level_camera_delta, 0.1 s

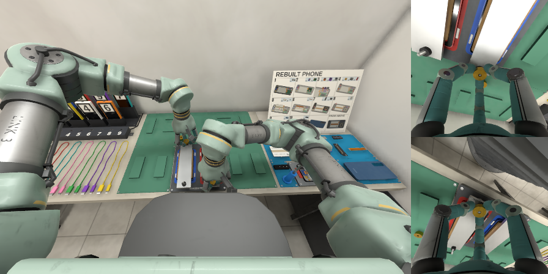R 25 474 210, 0 100 0, -100 0 1, 19, tips 0 -18 145, 15 8 145, -15 9 146. L -85 473 395, 0 100 0, -58 0 -81, 19, tips 0 18 146, 15 -8 146, -16 -9 146. Base. Head 0 48. Camera 523, 0 75 67, 100 0 0

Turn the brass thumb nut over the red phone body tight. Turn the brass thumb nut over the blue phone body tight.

R501499500500499500486t500512494i480492489m519487487 L500499500500500500485t500491496i489507494m514506493 B500500500
